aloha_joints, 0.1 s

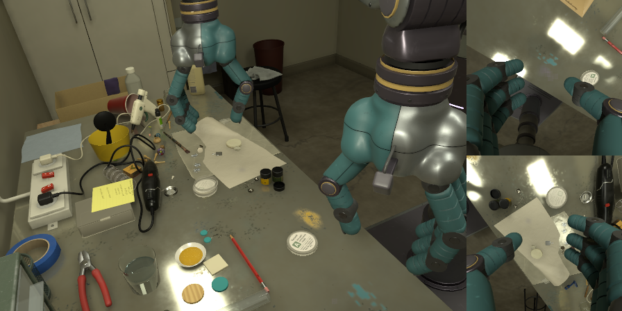R joints -30 62 -56 106 -127 -37 155, 654 -265 193, 2 4 -100, 91 -42 1, 85, tips 0 -58 232, 37 55 235, 0 56 234, -37 55 235. L joints -49 114 -96 120 100 88 57, 559 240 180, 0 0 -100, 57 -82 0, 76, tips 0 54 232, 37 -50 235, 0 -51 235, -37 -50 234. Torso joints 242. Camera 899 535 610, -28 -79 -55, -91 40 -10
[-0.855, 1.985, -1.683, 2.096, 1.750, 1.540, 0.994, 0.38, 0.000, 0.054, 0.232, 0.037, -0.050, 0.235, 0.000, -0.051, 0.235, -0.037, -0.050, 0.234, -0.528, 1.074, -0.975, 1.857, -2.211, -0.644, 2.698, 0.42, 0.000, -0.058, 0.232, 0.037, 0.055, 0.235, 0.000, 0.056, 0.234, -0.037, 0.055, 0.235, 0.242]

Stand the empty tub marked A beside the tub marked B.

done
